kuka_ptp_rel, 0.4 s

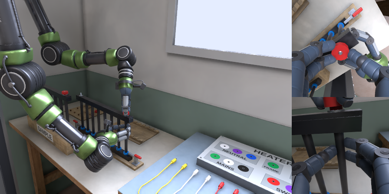R joints 21 -2 47 86 -95 -45, 449 -123 175, 82 57 0, 57 -82 0, 8, tips 0 -12 145, 12 12 146, -12 12 145. L joints -35 15 83 37 -84 109, 453 -119 250, 0 0 -100, -29 -96 -1, 16, tips 0 19 144, 12 -16 146, -12 -13 145. Torso joints 836. Base. Camera 233 -933 619, 34 88 -34, 94 -34 3

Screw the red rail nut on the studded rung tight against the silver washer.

R: PTP_REL {A1 -0.01, A2 -0.12, A3 0.20, A4 0.01, A5 0.01, A6 0.05}
R: GRIP(0.0)
L: PTP_REL {A1 -0.77, A2 7.38, A3 -10.88, A4 -1.89, A5 -19.67, A6 -29.82}
L: GRIP(0.9)
L: SET_thumb({thumb_x 0.0, thumb_y -3.2, thumb_z -2.1})
L: SET_index({index_x 0.0, index_y 3.1, index_z -2.0})
L: SET_middle({middle_x 0.0, middle_y 2.1, middle_z -0.1})
